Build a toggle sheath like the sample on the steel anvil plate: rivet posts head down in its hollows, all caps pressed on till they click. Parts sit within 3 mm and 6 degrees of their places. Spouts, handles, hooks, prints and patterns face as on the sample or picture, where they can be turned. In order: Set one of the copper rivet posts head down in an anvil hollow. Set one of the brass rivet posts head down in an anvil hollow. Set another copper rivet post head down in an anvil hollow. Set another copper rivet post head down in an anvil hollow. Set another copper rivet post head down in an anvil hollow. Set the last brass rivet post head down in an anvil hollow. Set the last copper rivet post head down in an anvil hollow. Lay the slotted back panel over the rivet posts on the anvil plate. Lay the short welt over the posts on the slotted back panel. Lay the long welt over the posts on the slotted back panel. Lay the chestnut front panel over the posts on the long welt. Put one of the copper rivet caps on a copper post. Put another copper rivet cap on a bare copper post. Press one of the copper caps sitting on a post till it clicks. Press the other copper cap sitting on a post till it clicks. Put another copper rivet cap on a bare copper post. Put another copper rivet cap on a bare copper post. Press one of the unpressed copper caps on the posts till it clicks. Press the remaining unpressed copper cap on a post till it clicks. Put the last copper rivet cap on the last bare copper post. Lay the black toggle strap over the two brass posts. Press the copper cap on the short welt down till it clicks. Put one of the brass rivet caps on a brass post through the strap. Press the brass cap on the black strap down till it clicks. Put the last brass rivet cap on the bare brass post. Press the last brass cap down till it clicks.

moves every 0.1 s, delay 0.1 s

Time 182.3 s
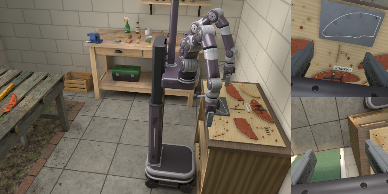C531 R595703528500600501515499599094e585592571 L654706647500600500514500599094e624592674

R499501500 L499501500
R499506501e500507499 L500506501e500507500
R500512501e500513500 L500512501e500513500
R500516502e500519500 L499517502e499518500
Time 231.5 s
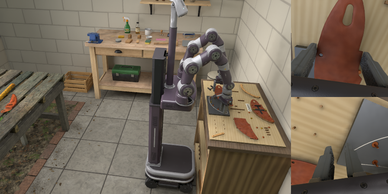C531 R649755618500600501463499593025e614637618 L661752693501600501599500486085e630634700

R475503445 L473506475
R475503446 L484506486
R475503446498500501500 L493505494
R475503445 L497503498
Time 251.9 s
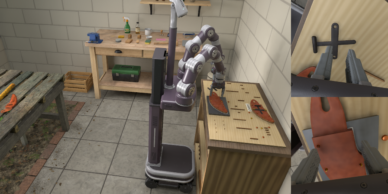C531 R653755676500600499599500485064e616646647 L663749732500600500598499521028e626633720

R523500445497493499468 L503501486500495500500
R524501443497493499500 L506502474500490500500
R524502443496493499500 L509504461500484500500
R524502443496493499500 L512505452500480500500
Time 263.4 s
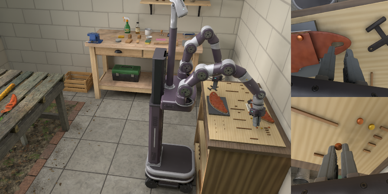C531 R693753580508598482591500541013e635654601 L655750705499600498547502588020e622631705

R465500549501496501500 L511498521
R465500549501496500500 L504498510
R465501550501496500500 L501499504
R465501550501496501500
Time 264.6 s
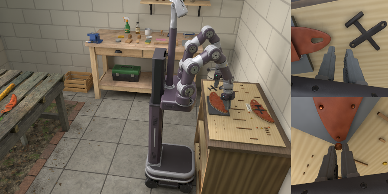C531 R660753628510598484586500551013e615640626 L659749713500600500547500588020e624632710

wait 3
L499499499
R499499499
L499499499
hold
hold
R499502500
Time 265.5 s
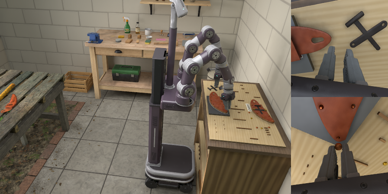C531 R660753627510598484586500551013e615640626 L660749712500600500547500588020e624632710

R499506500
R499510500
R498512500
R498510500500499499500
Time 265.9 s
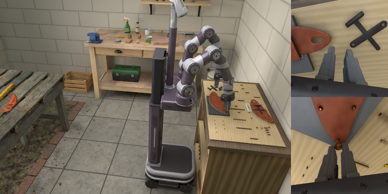C531 R660755627509598484586500552013e616642626 L660749712500600500547500588020e624632710

R499508500
R499505500
R499502499
hold
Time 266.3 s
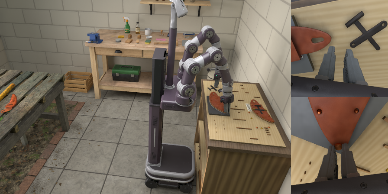C531 R660759628510598484585500552013e618644627 L659749712500600500547500588020e624632710

hold
hold
R499502499500500500510
R499502499500500500507
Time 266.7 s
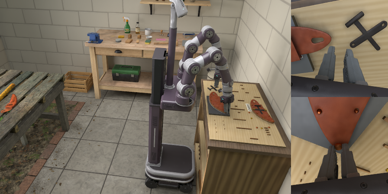C531 R660759628510598484585500552013e618644627 L659749712500600500547500588020e624632710

hold
hold
R499500500500500501500
R498498500501500501500
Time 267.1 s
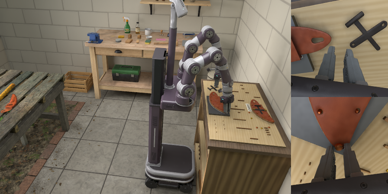C531 R660759628510598484585500552020e618644627 L659749712500600500547500588020e624632710

R497496501504500502500
R496494503508500505500
R496494504510500506500
R497497504510500506500
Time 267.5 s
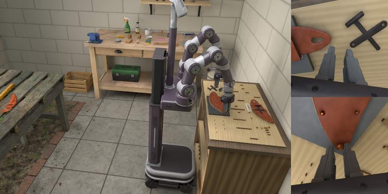C531 R659758628505600492585500552020e618643625 L659749712500600500547500588020e624632710

R498498503507500504500
hold
R499499500501500500500
hold
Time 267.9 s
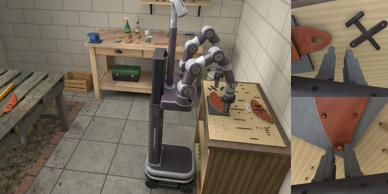C531 R659757630500600500585500552020e620642623 L660749712500600500547500588020e624632710

R499500500500500500480
hold
R499499500
hold
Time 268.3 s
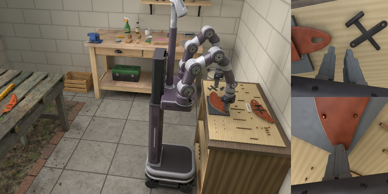C531 R659757630500600500585500552000e620642623 L660749712500600500547500588020e624632710

R499500500
R499501500
R499503500
R499506499
R498508499
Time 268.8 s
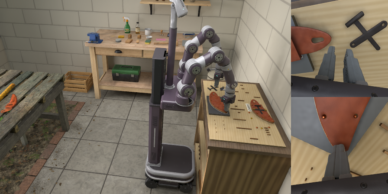C531 R659758630500600500585500552000e620642623 L660749712500600500547500588020e624632710

R498511499
R499513499
R499514499
L501500499
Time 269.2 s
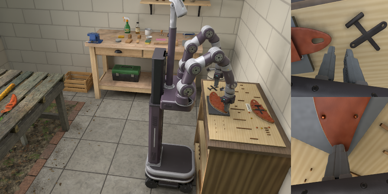C531 R659758630501600500585499552000e621643623 L659749713500600500547500588020e625632710

hold
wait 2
R498512499 L505500494500500500503
R499508499 L509501486499500499500
R499501499 L516502474
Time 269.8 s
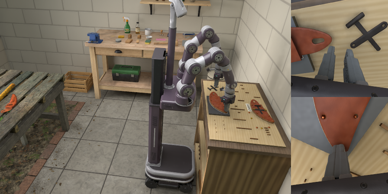C531 R659758630501600500585499552000e621643623 L659749712500600500547500588023e625632709

R501493497500499501500 L522503464499500498500
R509488489500494500500 L527503455498500497500
R518486481500489498522 L529503450498500496500
R529492472499483498500 L530504448498500496500
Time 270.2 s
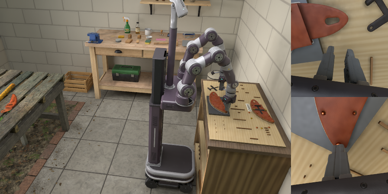C531 R661756628500600500583500555000e620642622 L669751698503600499547500588023e629635703

R539499464499478497500 L530504447497500496500
R545503459498476497500 L531504447497500496500
R546504457498475497500 L531504448497500496500
R546504457497474496500 L530504448497500497500
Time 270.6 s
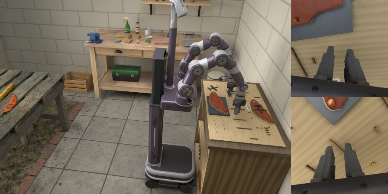C531 R676755614504600500564498577022e627646614 L682753676508600497547499588023e636641691

R546504458497474496500 L531504448497500496500
R543504461497476496500 L531504449497500496500
R539503465497478496500 L530505450497500496500
R529502474497484497500 L528504453497500496500
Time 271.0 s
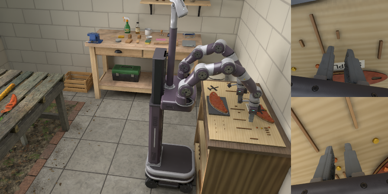C531 R696757596508600500531498595022e637656605 L696755654512599494547499588023e643651680

R517501484498490498500 L524503459
R508499493 L517502471498500497500
R502498499499499499500 L510501482
L505499493
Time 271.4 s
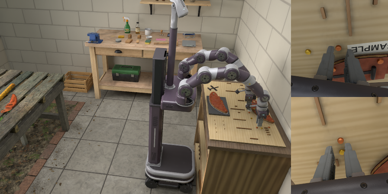C531 R704758588510599500515499599022e642662601 L706756638515599492547500588023e647661671

hold
hold
L500500500
hold
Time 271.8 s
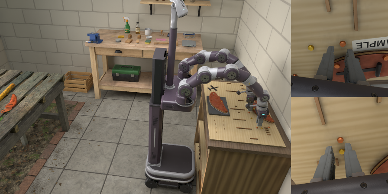C531 R705758588511599499515499599022e641662601 L708756635517598491547500588023e648663671

hold
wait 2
R499499502 L499499502
hold
L499499502
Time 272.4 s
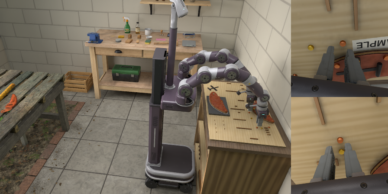C531 R705758588511599499515499599022e641662601 L708757635517598491547500588023e648663670

hold
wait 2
R500502501 L500501502
R500506502 L501505502500501500500
R501511502 L502510502
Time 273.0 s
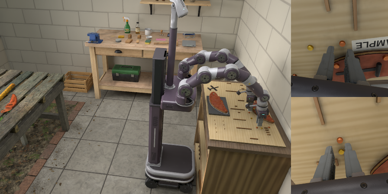C531 R705758588511599499515499599022e642662601 L708757635517598491547500588023e648663671

R502514502 L503514502
R501513501 L503514502
R500510501 L502511501
R500506501499500500500 L500506500
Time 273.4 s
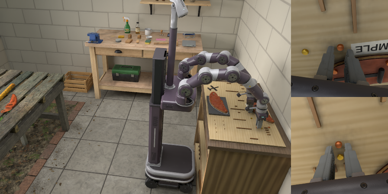C531 R706764589510599499515499599022e644666601 L710762636516598491547500588023e650667670

R499503501 L499503500
L499501501
hold
hold
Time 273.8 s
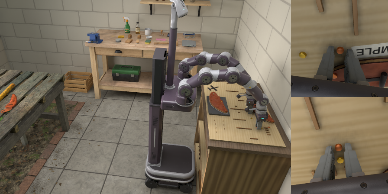C531 R706766589510599498515500599022e644668601 L710765636517598491547500588023e651669670

R499499500500500500478 L500499501500500500477
hold
hold
R500499501
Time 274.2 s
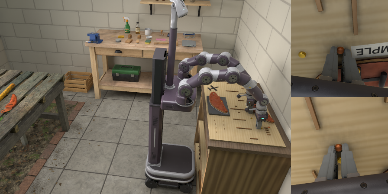C531 R706766589510599498515500599013e644668601 L710765636517598491547500588013e651669670

hold
L499496501
L499491501
L498482501
L497476501500499500500
L490475503500497500500
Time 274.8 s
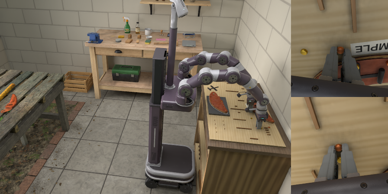C531 R706766589510599498515500599013e644668601 L710762636517598491547500588013e650666670

L480478507500494501500
L465485512500490501500
L453493515500486501500
L445497517501484501500
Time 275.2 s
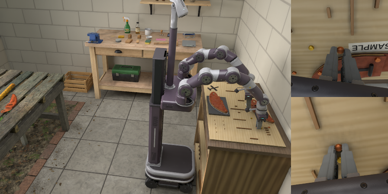C531 R706766589510599498515500599013e644668601 L702752638517598492539500592013e644656673

L443499519501483502500
L441500519501482501500
Re501502500 L440501519500482501500e472478504
L440501519500482501500e472481504
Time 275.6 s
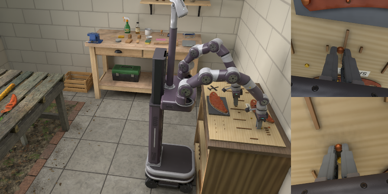C531 R706766589510599498515500599013e644668601 L679752645519598497516500599013e630644675

L442501519500483501500e472485506
L446501518501484501500e472488505
L451500516500485500500
L464500512500489500500
